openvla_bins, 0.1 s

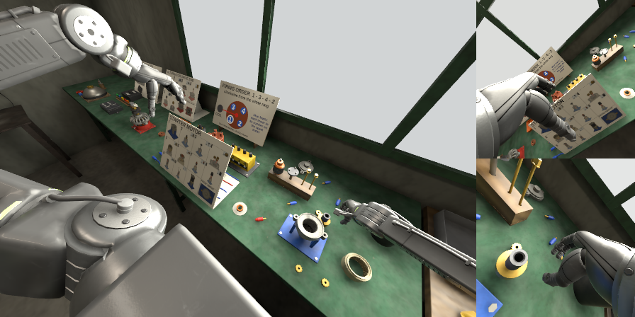R 404 223 610, 1 71 70, 49 -62 62, 38, tips 13 14 104, 20 65 105, 5 65 105, -8 33 55, -18 32 50. L -198 -146 449, 0 71 70, -64 54 -55, 81, tips 13 10 103, 18 -89 104, 3 -90 105, -11 -90 102, -24 -88 86. Base. Camera 662, 0 -71 -70

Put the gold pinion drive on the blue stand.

126 121 121 128 128 128 122 128 128 128 128 128 128 128 128 128 128 128 128 128 128 128 128 128 128 128 128 128 255 128 128 128 128 128 128 128 128 128 128 128 128 128 128 128 128 128 128
